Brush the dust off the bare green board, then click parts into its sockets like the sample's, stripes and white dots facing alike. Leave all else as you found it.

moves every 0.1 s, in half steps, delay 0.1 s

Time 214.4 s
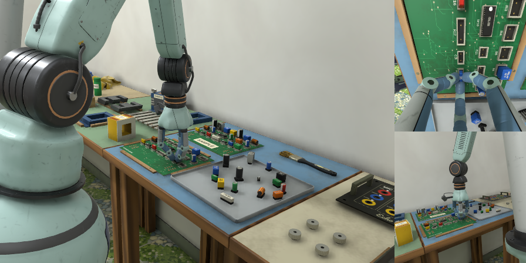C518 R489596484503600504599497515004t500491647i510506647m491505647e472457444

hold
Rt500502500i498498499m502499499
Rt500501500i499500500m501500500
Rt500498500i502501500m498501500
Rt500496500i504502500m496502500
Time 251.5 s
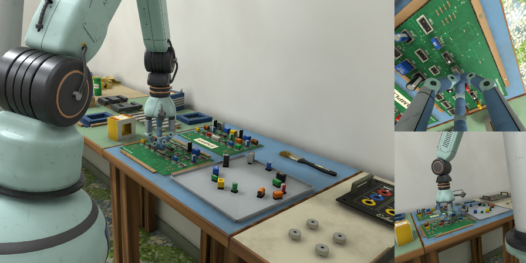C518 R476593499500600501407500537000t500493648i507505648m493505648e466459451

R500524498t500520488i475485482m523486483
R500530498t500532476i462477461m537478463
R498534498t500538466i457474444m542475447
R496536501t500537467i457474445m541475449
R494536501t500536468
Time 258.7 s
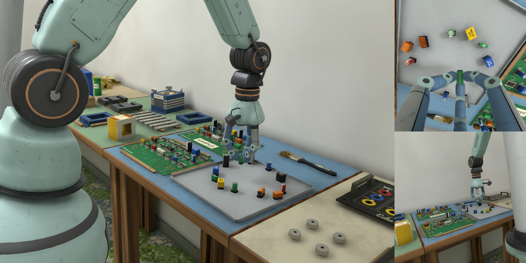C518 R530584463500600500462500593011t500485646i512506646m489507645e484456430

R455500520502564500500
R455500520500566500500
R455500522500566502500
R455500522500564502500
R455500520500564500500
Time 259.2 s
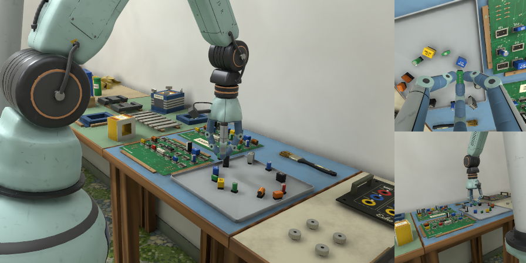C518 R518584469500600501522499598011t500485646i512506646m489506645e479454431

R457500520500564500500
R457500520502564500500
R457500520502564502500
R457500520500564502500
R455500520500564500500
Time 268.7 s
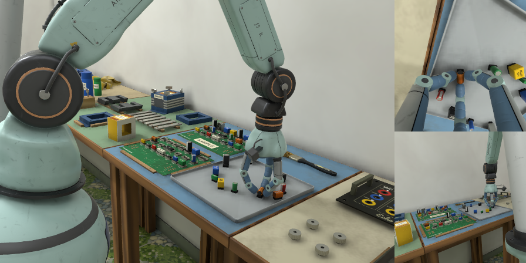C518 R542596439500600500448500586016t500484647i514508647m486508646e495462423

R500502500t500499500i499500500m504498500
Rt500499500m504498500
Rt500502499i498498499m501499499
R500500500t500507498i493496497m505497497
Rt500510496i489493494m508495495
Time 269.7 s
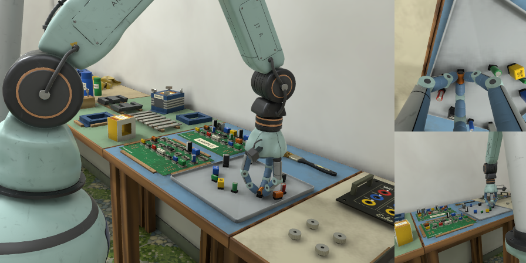C518 R542596439500600500448500586010t500487646i512508646m490506645e495462423

hold
R500498500
R500496500
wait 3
R500498500m509496496
R500492500
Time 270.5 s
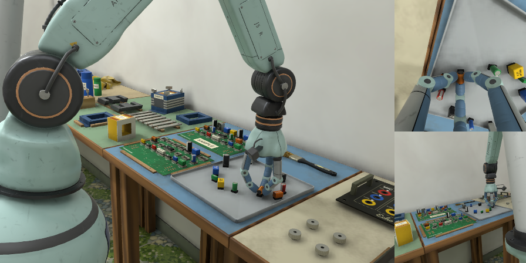C518 R542595439500600500448500586010t500487646i512508646m490506645e495462423

R500480500
R498468500500502498500
R492458512500512498500
R484450525500526500500
R475462541500542502500
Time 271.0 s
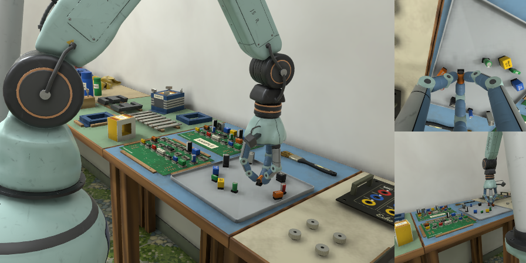C518 R540586442501600500457500590010t500487646i512508646m490506646e488456422

R469478552498556502500
R464492561498564502500
R463498564500566502500
R462500562500566502500
R462500562500568502500
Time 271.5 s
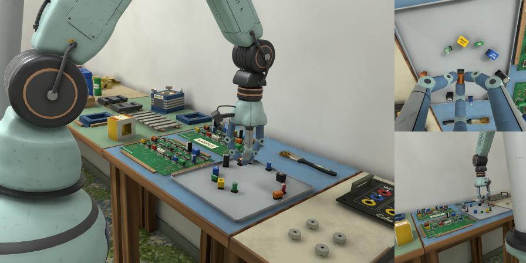C518 R530583458499600499514501599010t500487646i512508646m490506646e483455427

R462500562500568502500
R463500564500568502500
R462500562500566502500
R463500564500568502500
R462500562502568502500m509497496
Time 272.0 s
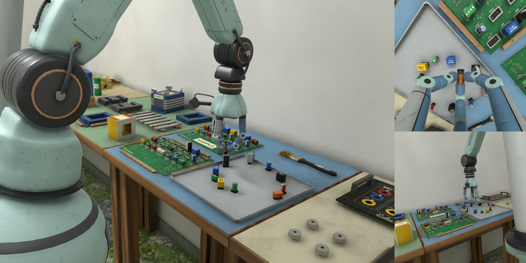C518 R520583475498600500570502572010t500487646i512508646m490506646e480456434

R462502562502566502500
R464504559502564502500
R469512554502558502500
R475528541502546502500
R481540530502532502500
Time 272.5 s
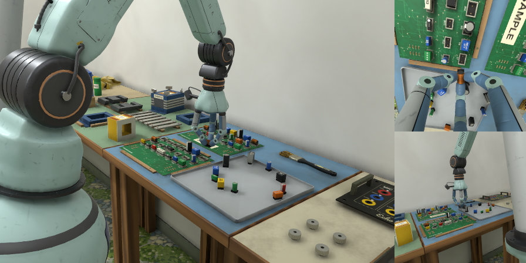C518 R511586489497600503597502524010t500487646i512508646m490506646e479459441

R491542516500518502500
R497534505
R500520500
hold
R500500498502500500500
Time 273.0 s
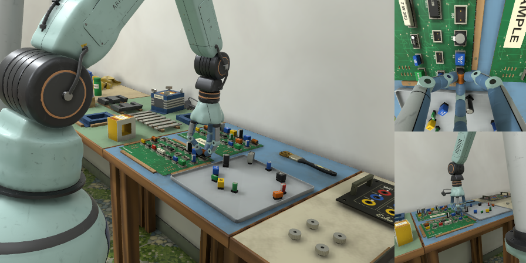C518 R509593492496600503599503517010t500487646i512508646m490506646e481463446

hold
hold
R500504500498502498500
R500506498495504497500
R500506498
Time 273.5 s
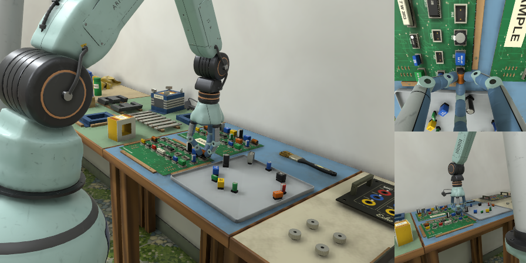C518 R509594491498600502599502515010t500487646i512508646m490506646e481463446

R500506500
R500506500
R500506500
R500504500
hold
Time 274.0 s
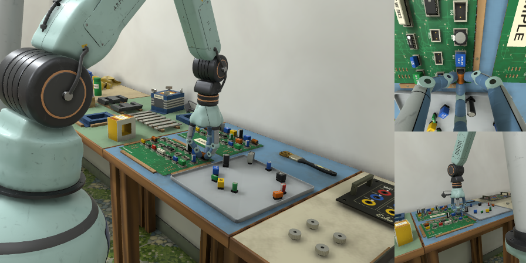C518 R509596491498600502599502515010t500487646i512508646m490506646e481464447

hold
Rt500505498i494496497m504498498
Rt500501500i499500500m501500500
Rt500498500i502501500m498501500
Rt500496500i504502500m496502500
Rt500494500i505502500m494503500
Rt500495500
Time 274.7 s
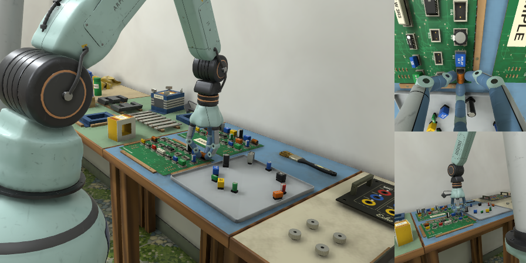C518 R509595491498600502599502515019t500483647i516510647m486508646e481464447

Ri502500500
hold
hold
R500498500m499500500
R500494500
R500486500
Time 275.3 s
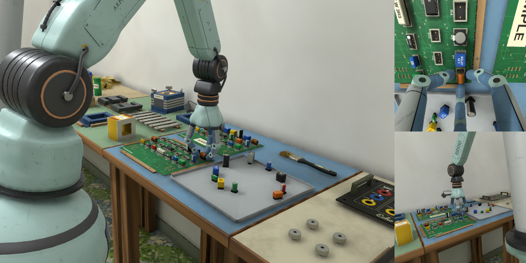C518 R509595491498600502599502515024t500480647i518511647m483510646e481464446

R500480500
R500476500
R500480500498492500500t500506500i495497500m504498500
R500488502498478500500
R500494502500462498500t500506500m504498500
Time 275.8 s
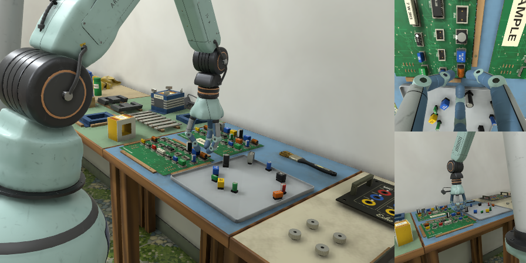C518 R509590491498600501597502522018t500484647i515509647m485509647e479461444

R498498502500444498500t500506500i495497500m504498500
R497500505500442498500t500506500i495497500m504498500
R499500504500454498500t500506500i495497500m504498500
R498504502500470498500t500506500i495497500m504497500
R500508500t500505500i495497500m504497500
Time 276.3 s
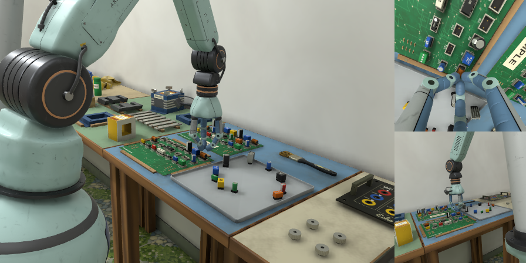C518 R509590492500600500579500561003t500492647i508505647m490506647e479461445

R500512500i495497500m504497500
R500512500500500500500i496497499m505497500
R500514500t500504498i495496497m503498498
R500518498t500506497i494496496m505497497
R498526498m505498497
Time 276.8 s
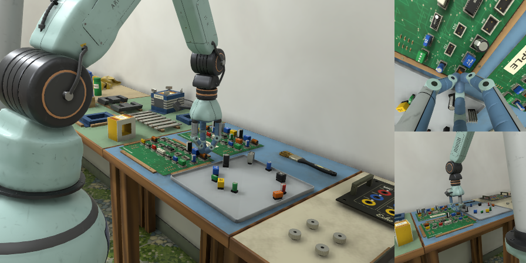C518 R509592492500600501578499562000t500493648i506504647m492504647e479462446

R498532498i493496497m506498497
R497534496t500513493i485492492m514493492
R497536496t500528481i469483474m531484475
R497538496t500539466i458476451m542478453
Ri459476452m540478454
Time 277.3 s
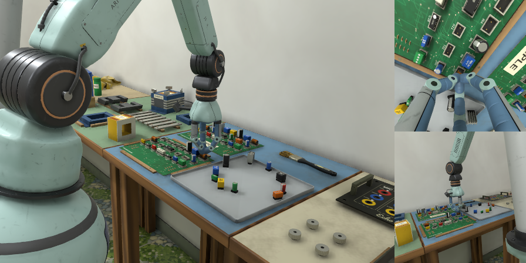C518 R509593493500600501578499562000t500494647i504503645m494502645e480463447

Rt500536472i462478460m537480462
Rt500532476i465479466m534481468
Rt500529480i469481472m530483473
R499528496t500526483i471483476m528485477
R499512496t500513491i485490489m516492489
R503492493t500497498i502500499m500501499
R508468486498498500500t500492500i508504502m494505502
